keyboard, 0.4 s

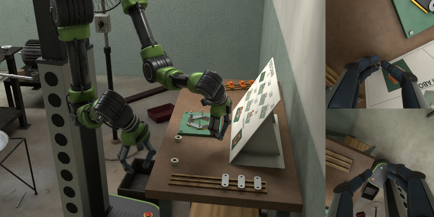R -100 724 1065, 0 100 0, -94 0 -33, 33, tips 0 -26 145, 12 24 146, -12 24 146. L 192 751 1297, 0 100 -1, 72 0 70, 1, tips 0 10 145, 12 -9 147, -12 -7 146. Base. Camera 820, -1 44 90, 100 3 0

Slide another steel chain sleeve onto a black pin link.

R> x1 L> a7 r12 w91 e7 x1
